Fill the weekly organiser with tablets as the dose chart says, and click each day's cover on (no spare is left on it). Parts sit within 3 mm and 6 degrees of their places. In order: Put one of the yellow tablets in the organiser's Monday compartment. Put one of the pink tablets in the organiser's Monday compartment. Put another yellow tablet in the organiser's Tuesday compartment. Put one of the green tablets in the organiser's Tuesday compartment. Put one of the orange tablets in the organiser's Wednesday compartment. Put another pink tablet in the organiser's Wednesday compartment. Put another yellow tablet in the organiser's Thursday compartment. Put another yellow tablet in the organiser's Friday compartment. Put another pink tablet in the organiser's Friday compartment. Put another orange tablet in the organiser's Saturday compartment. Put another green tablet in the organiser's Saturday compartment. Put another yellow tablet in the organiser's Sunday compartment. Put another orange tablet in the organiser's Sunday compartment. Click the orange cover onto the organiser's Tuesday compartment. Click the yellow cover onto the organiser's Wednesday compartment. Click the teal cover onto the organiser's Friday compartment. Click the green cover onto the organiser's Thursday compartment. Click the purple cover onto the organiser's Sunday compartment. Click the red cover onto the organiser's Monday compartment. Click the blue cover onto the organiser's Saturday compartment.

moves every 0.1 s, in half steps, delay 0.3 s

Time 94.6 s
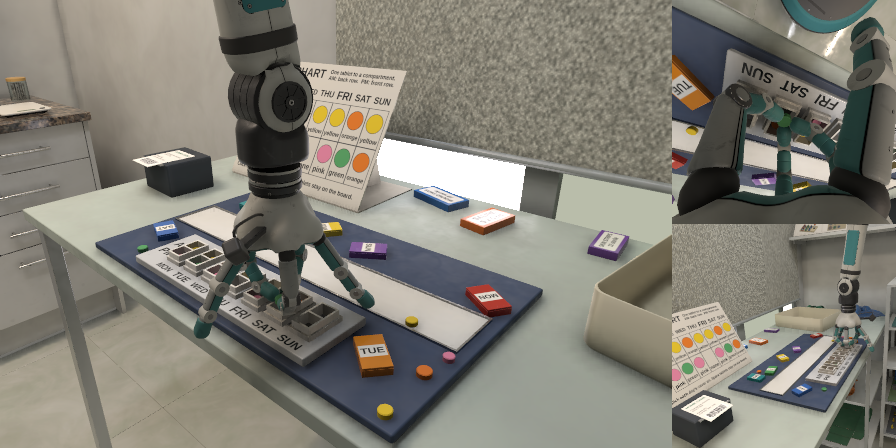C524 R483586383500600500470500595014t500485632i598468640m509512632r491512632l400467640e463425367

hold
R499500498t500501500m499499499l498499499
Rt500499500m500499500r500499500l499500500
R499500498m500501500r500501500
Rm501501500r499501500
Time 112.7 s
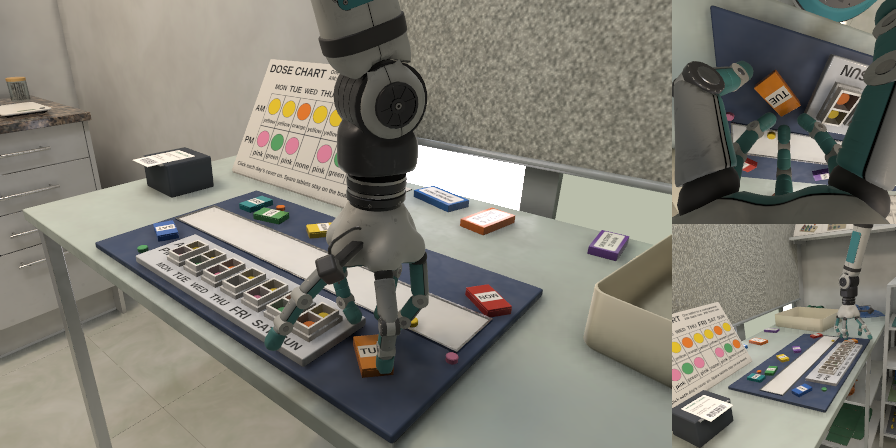C524 R510584369499600502486498599063t500435646i611464630m515522647r484522646l485495644e474427352

Rl507502499
Rl510503495
Rl510503494
Rl508503494
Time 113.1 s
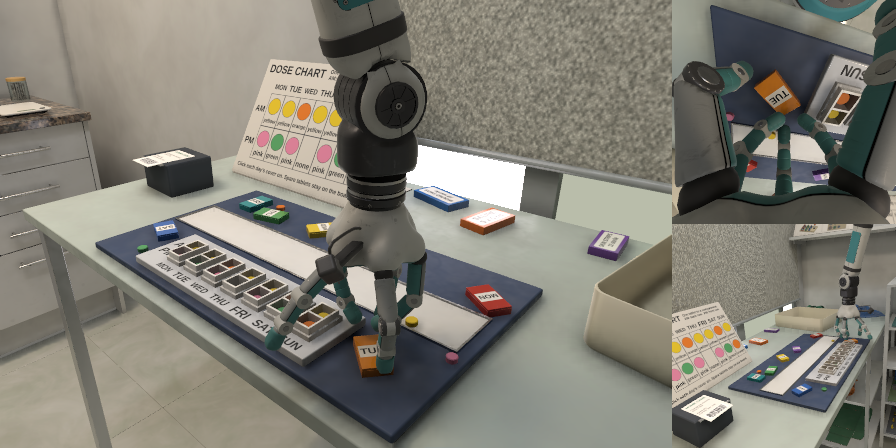C524 R510584369500600502486498599063t500435646i611464630m515522647r484522646l496499640e474427352

hold
hold
hold
hold
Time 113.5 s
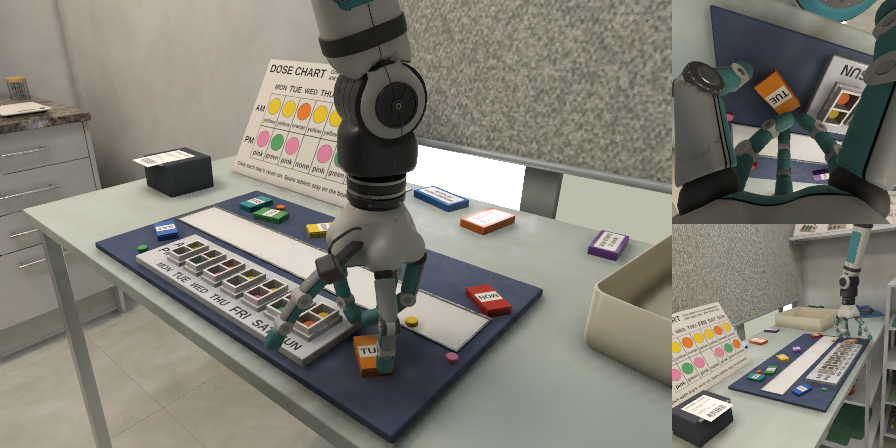C524 R510584369500600502486498599063t500435646i611464630m515522647r484522646l506502634e474427352

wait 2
R500500483
R500504472
R500512478
R501520491
R499516498
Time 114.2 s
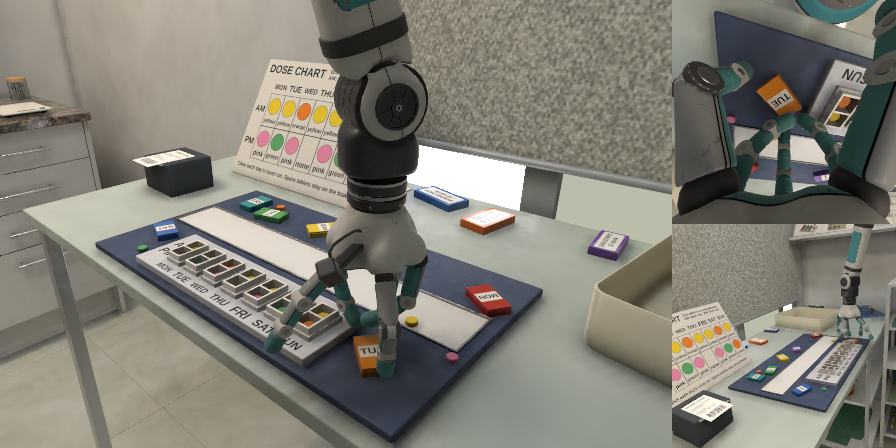C524 R510584367500600502486498599063t500435646i611464630m515522647r484522646l506502634e474427350

R497508499
R497502499
R499502496r500500501
R500502489m501501502r500501502
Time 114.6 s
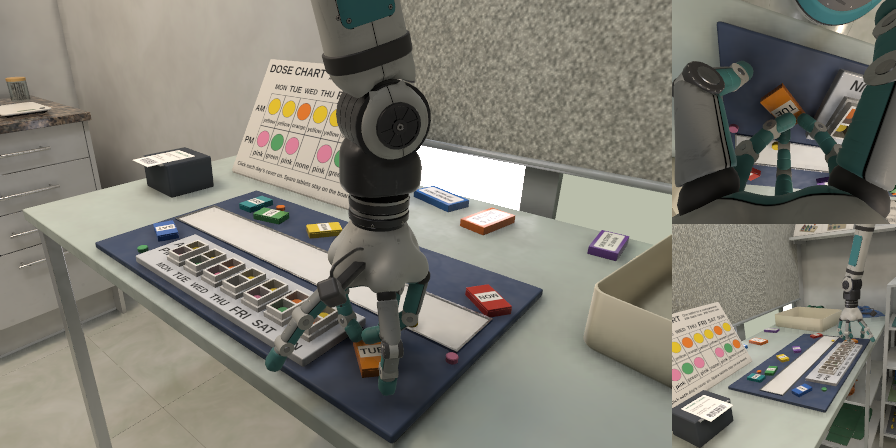C524 R511587366500600502486498599062t500435646i611464630m515521646r484521646l506502634e476430350

R500502483
R499502481m501501502
R499504481
R499504485m502501500
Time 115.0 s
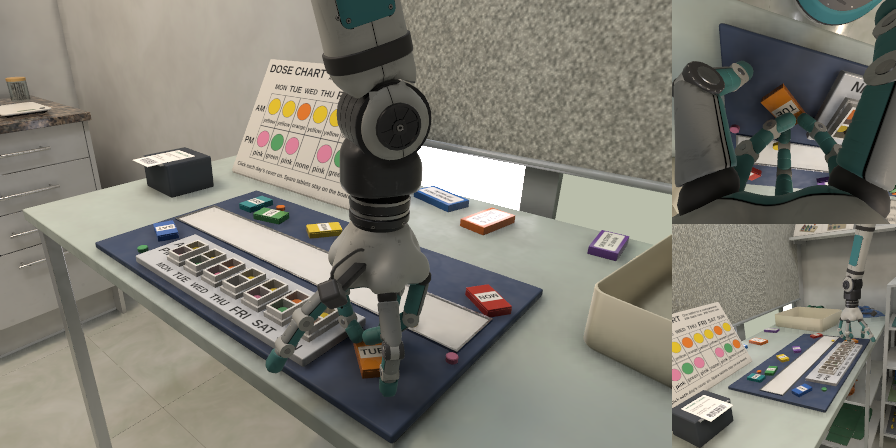C524 R511587364500600502486498599063t500435646i611464630m515522647r485522647l506502634e476430349

hold
R499498496
R496492501m499499499r499499499
R493490522r498499498
